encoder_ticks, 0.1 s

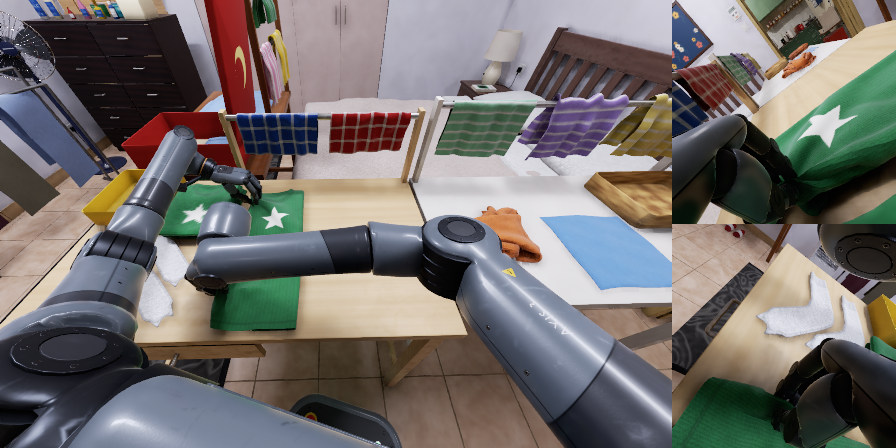R joints 84 -7 -81 85 73 -56 12, 301 341 812, 1 -13 -99, -12 98 -13, 0, tips 17 42 121, 25 58 124, 6 59 124, -13 56 121. L joints 35 53 -1 56 101 -93 -78, 597 426 816, 9 -30 -95, -33 89 -31, 0, tips 18 -41 122, 25 -59 125, 6 -58 125, -13 -55 121. Torso joints 550. Base. Head 15 47. Camera 127 21 1304, 66 18 -73, 26 -97 0
3007,1971,1132,3009,2876,1414,2189,0,17,42,121,25,58,124,6,59,124,-13,56,121,2445,2646,2032,2686,3197,990,1160,0,18,-41,122,25,-59,125,6,-58,125,-13,-55,121,550,0,0,2048,2219,2583

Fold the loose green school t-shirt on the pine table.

3037,1969,1118,3002,2900,1437,2195,19,17,28,124,25,64,124,6,63,124,-14,62,121,2441,2652,2025,2700,3188,993,1168,17,16,-29,124,25,-63,125,6,-63,125,-14,-60,121,551,0,0,2048,2219,2583
